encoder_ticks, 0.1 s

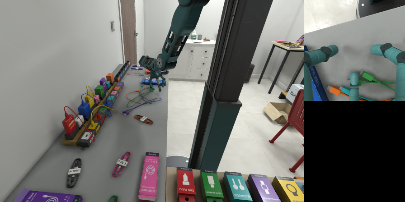R joints 57 20 62 -49 -87 -98, 193 -367 25, -24 8 -97, 73 67 -13, 68, tips 0 -42 150, 37 21 150, -37 21 150. Torso joints 836. Base. Camera 210 721 580, 3 -85 -53, -100 -4 1
2696,2271,2756,1495,1058,929,68,0,-42,150,37,21,150,-37,21,150,836,0,0,2048

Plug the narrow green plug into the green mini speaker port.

2688,2273,2750,1496,1055,938,69,0,-43,150,37,21,150,-37,21,150,836,0,0,2048
